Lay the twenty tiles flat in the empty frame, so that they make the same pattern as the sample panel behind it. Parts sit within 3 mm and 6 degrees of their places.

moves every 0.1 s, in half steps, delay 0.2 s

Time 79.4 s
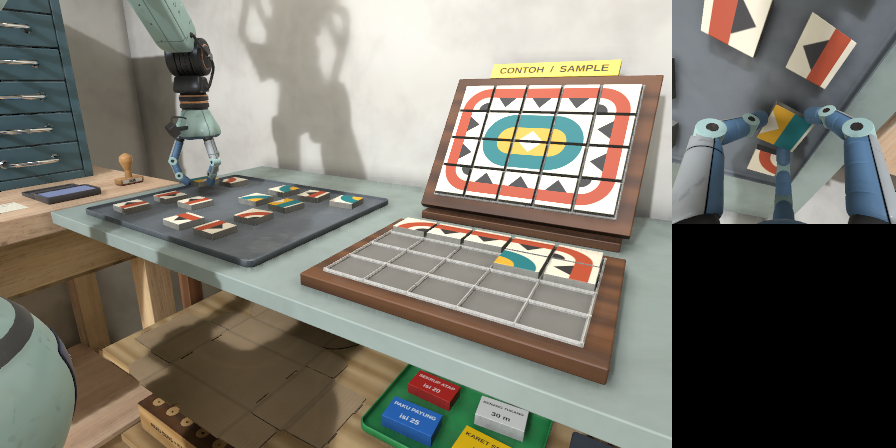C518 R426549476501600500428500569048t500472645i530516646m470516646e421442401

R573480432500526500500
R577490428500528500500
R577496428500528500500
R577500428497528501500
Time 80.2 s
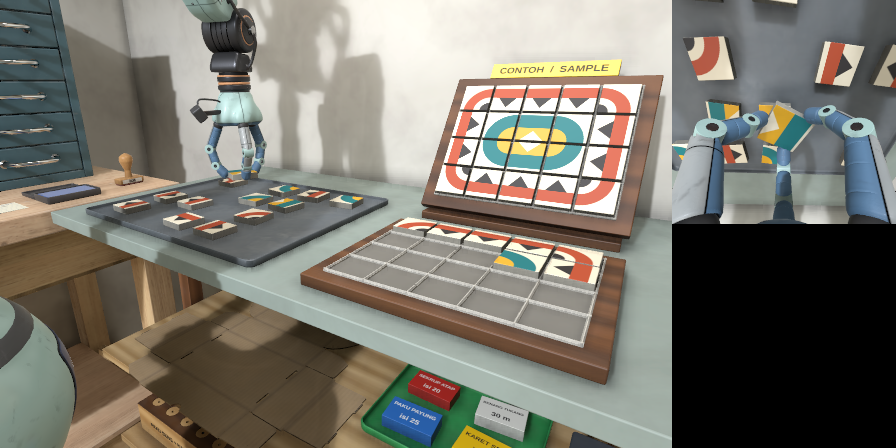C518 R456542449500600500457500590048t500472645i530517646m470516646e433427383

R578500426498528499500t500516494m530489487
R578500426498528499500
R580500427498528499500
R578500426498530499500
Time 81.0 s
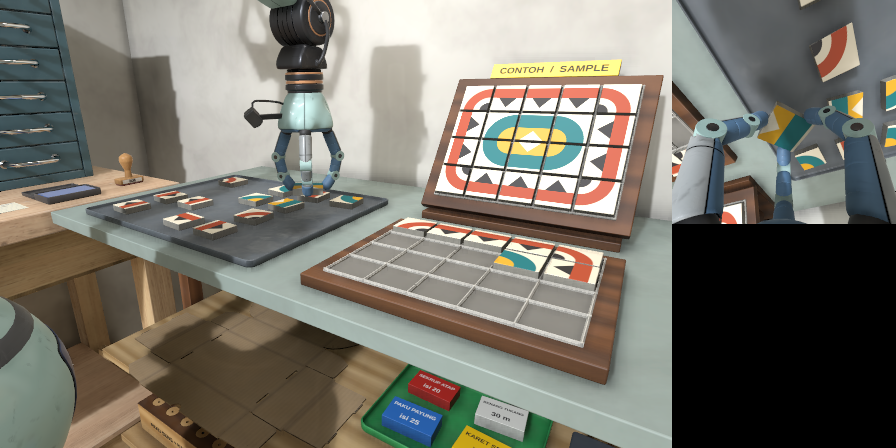C518 R491542418500600500500500600048t500472645i530517646m470517646e447422369

R578500426499528497500
R578500426498528499500
R578504426498528499500
R577506428498530499500
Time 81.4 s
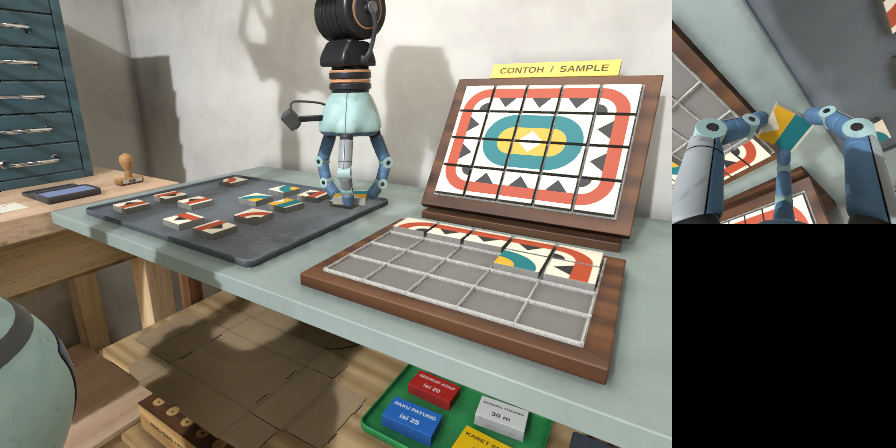C518 R508542402500600500521500598048t500472645i530517646m470517646e454423363

R577508428500530500500t500514495i470490487m531490486
R575510429500528500500
R571512431498524499500
R562512442498522499500
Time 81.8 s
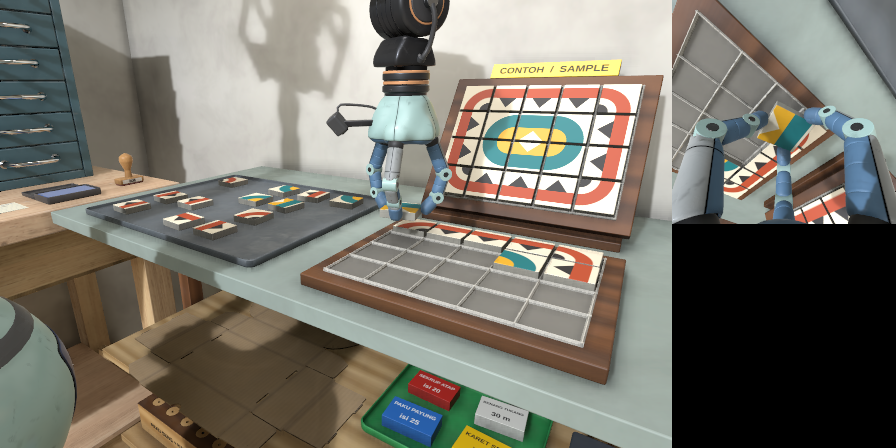C518 R526543386500600500542500591048t500472645i530517646m470517646e464426357

R548512457499518497500
R530510471499512497500
R517506484500506500500
R509502494500502500500
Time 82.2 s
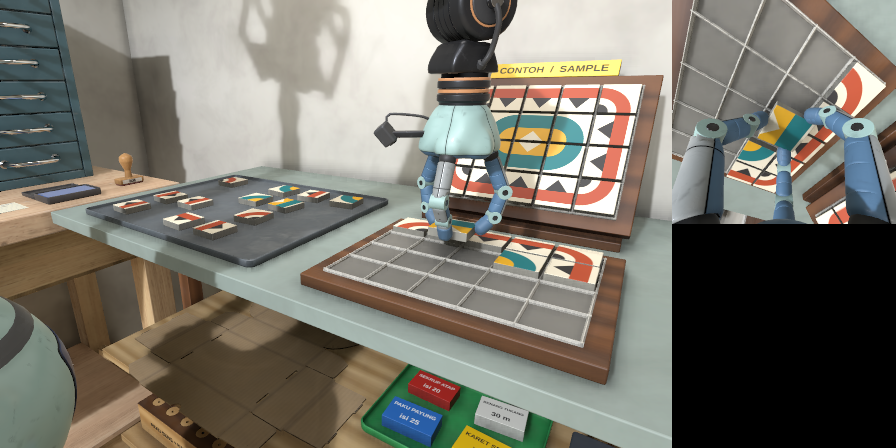C518 R539546374500600500556500583048t500472645i530517646m471517646e472432353

hold
Rt500513495i469490487
hold
hold
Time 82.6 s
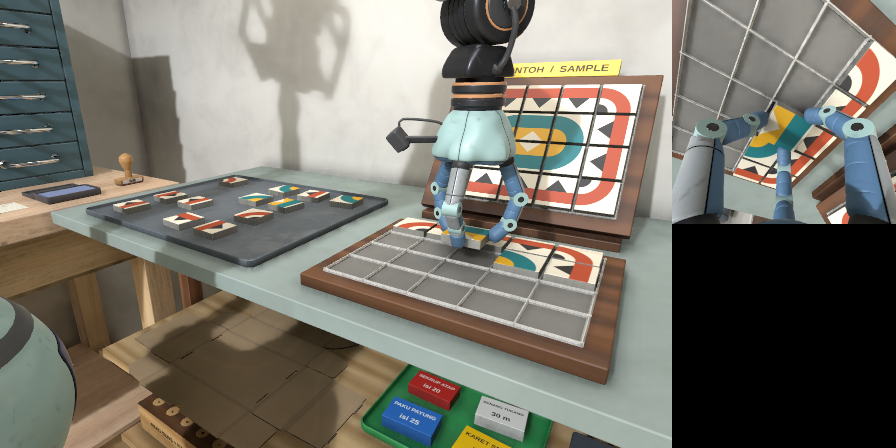C518 R542547372500600500558500581048t500472645i530517646m471517646e474433352

R498508499
R497514498
R498516499
R500516500t500509497i476492491m524492491
R499512502t500503499i491497498m509497498
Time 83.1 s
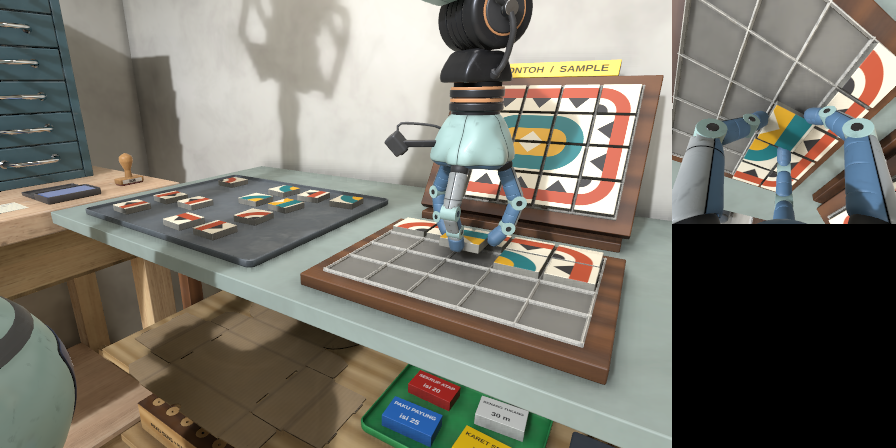C518 R541548372500600500558500581048t500472645i530517646m471517646e474433352

R499508502t500499500i501500500m499500500
Rt500497500i502502500m498501500
R498500499498502499500t500495500i504502500m496502500
R498490496490502496500i503502500
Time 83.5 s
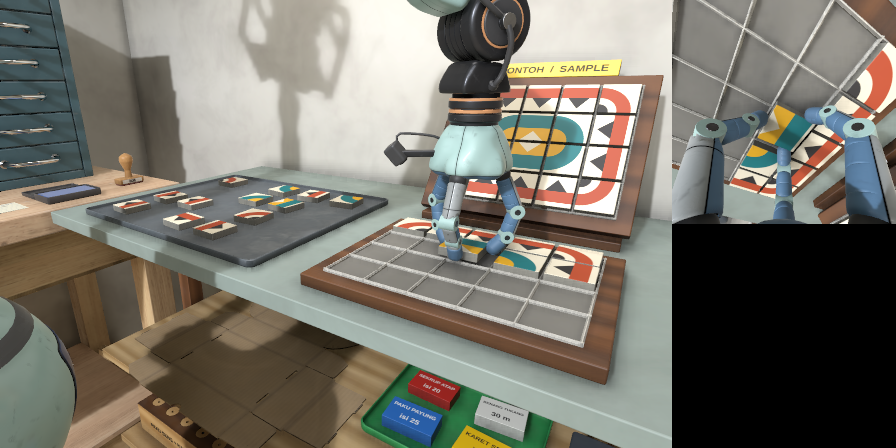C518 R541551372500600500558500581051t500471645i531518646m469518647e475435352

R496482495484500492500
R493486489487500494500t500496500i499500500m500501500
R493494481t500496501i499500500
R500500481t500496501
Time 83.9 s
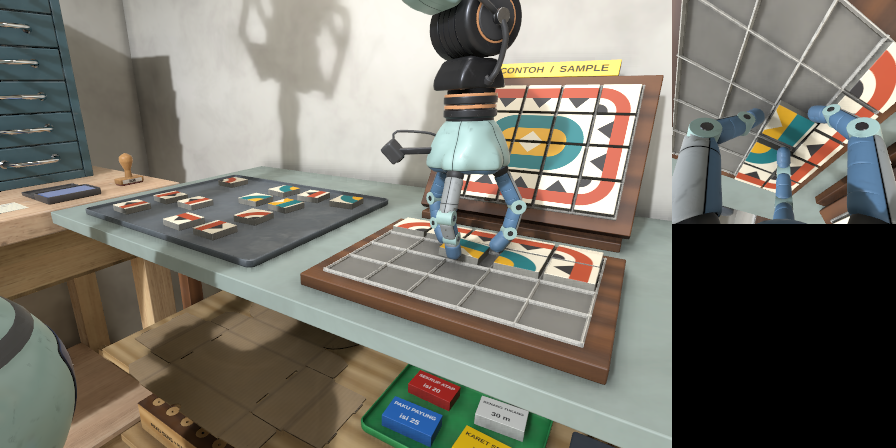C518 R541549371503600493559503581059t500466646i534520646m466519647e473433354

R508500484
R513500487
R512500491
R509500494
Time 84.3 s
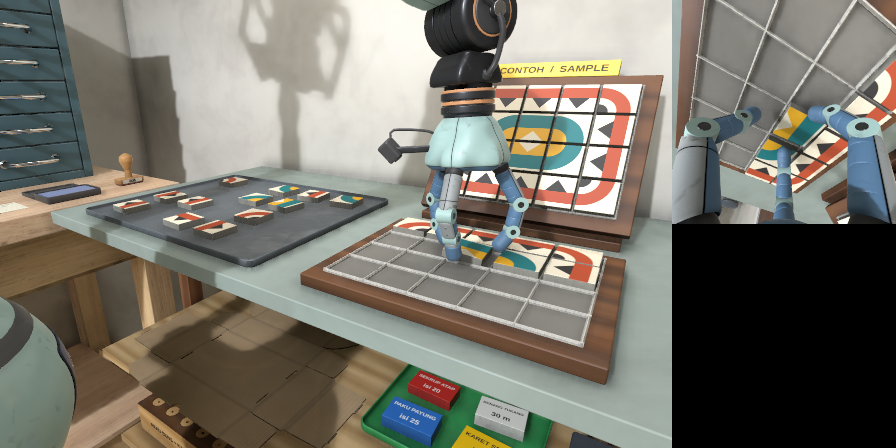C518 R541549367504600491559505580062t500462646i534520646m466520647e473432352

R506500494
R504492498
R503486499
R501490498
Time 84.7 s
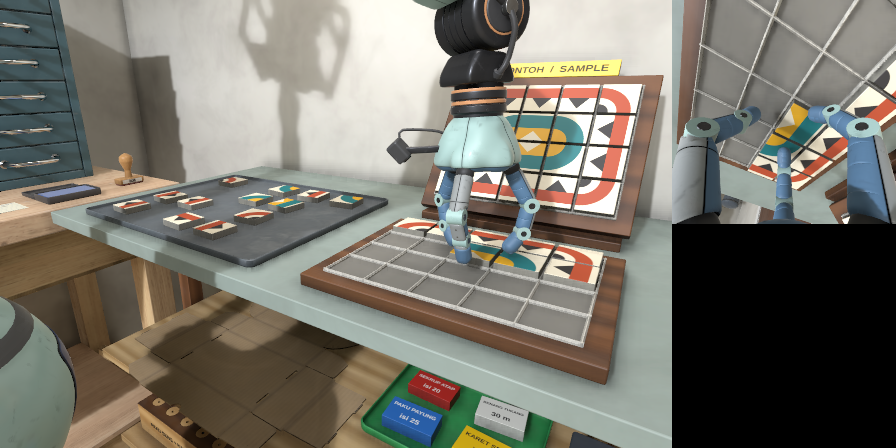C518 R543549366504600491559505581062t500462646i534520646m466520647e474433352

Rt500499500
hold
hold
R497490505t500498500i501500500m499500500
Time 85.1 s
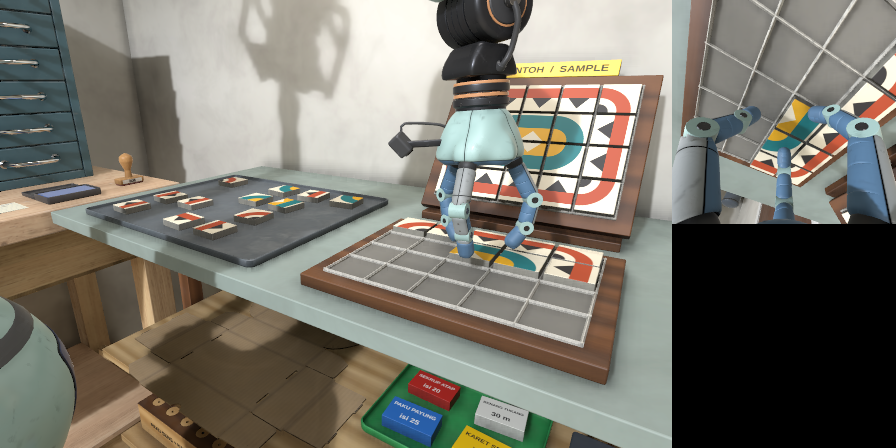C518 R543547365504600491559505580062t500461646i534520646m466520647e473432351

R491482511
R475480525
R459484543502498501500
R443490561
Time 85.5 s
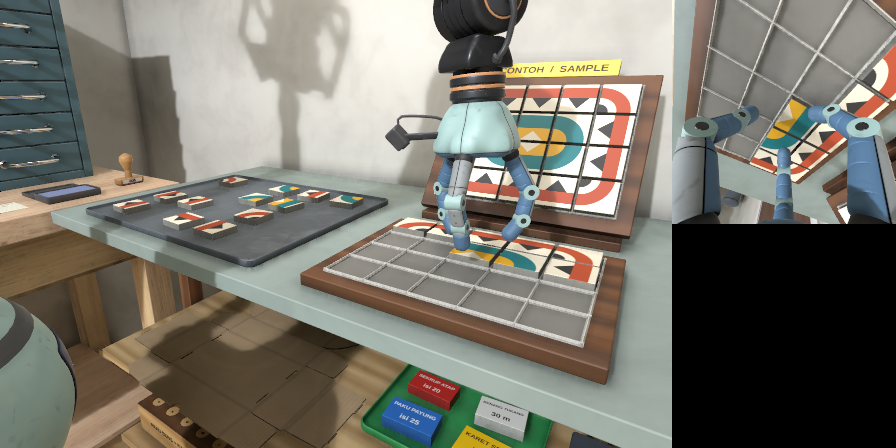C518 R542544367504600491559505580064t500460646i534520646m466520647e472431351

R434494572502500501500
R429496576503500502500
R427500577503500502500
R426500579
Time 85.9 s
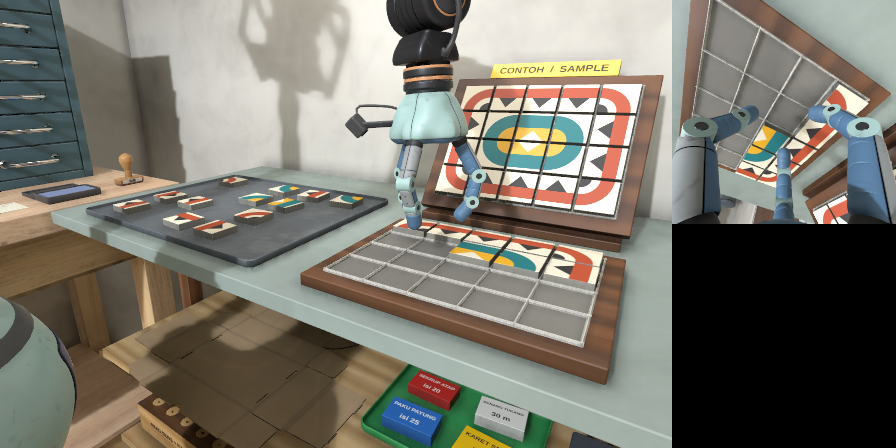C518 R531542378504600492559504581064t500459646i535520646m465520647e465427356

R426500579503500502500
R426500579
R428500575503500502500
R428500578503500502500
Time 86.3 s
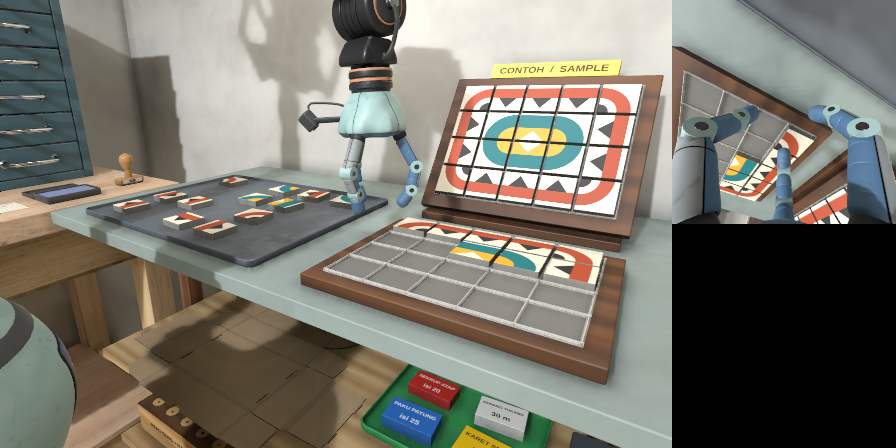C518 R512542397503600494559503581064t500459646i535520646m465520647e456423362

R428500578503500502500
R426500579503500502500
R427500577
R426502579503500502500
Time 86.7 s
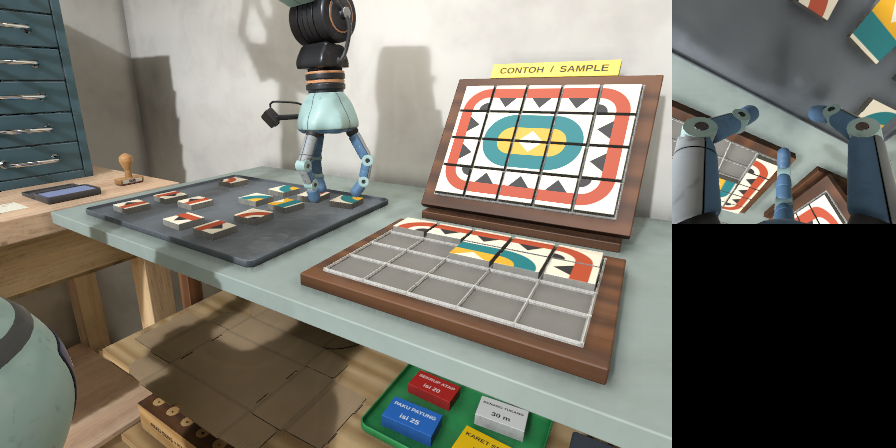C518 R498542412502600495559502581064t500459646i535520646m465520647e450423368

R426506579
R427510580503498502500
R427514577503498502500
R430516575503500502500
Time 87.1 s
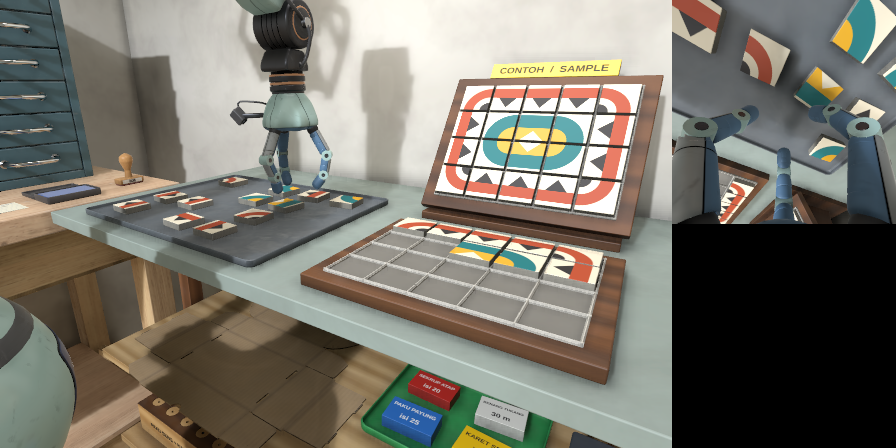C518 R480543430502600497558501581064t500459646i535520646m465520647e443424375

R433518571503500502500
R444518560503500502500
R456516548503500502500
R471512532
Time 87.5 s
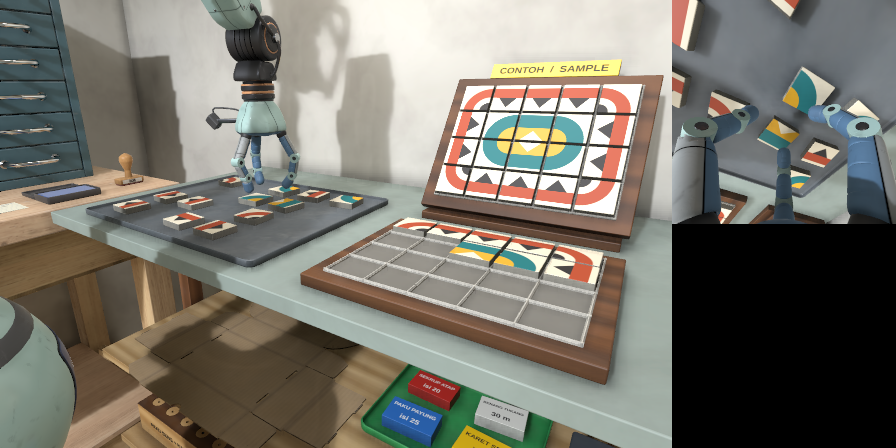C518 R466546444501600498558501581064t500459646i535520646m465520647e438428383

R485510517
R493506507
hold
hold
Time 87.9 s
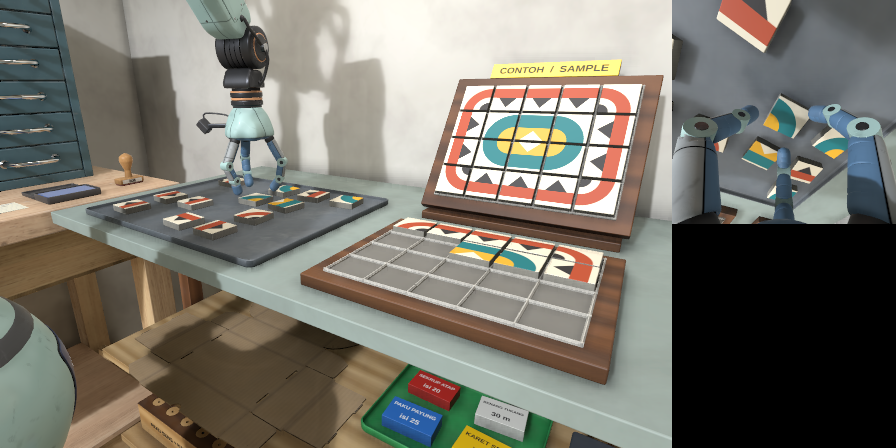C518 R459549452500600499558500581064t500459646i535520646m465520647e436432388

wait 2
R502510504
R504520505
R502524504
R502522501t500506500i495497500m505497500
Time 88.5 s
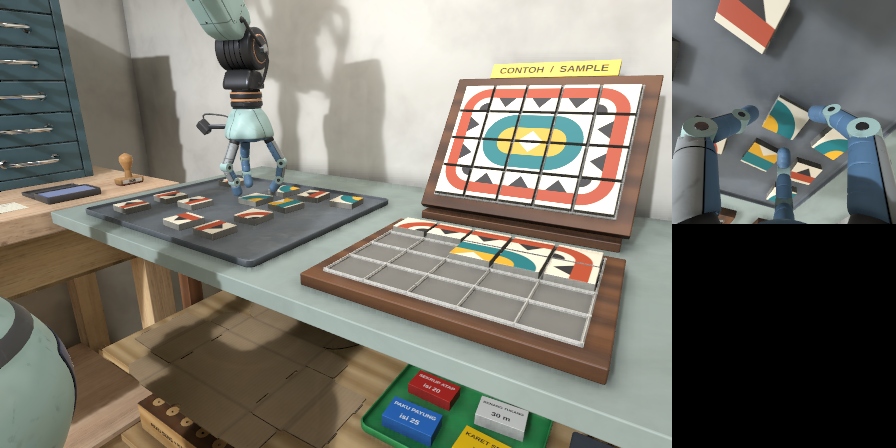C518 R459550452500600500558500581064t500459646i535520646m465520647e436432388

R500518500t500512500i490494500m510494500
R500514500t500512500i490494500m510494500
Rt500512500i501501500m500501500
Rt500503499i493498498m507497498
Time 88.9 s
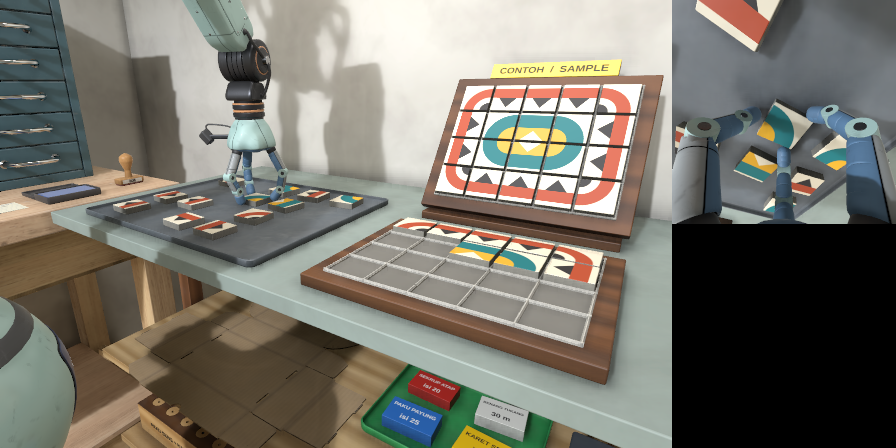C518 R459555453500600500558500581056t500465647i532518646m468518647e437435390

Rt500510495i482491493m518491493
Rt500516492i471484487m528484487
Rt500518492i470484486m530484486
Rm529486487
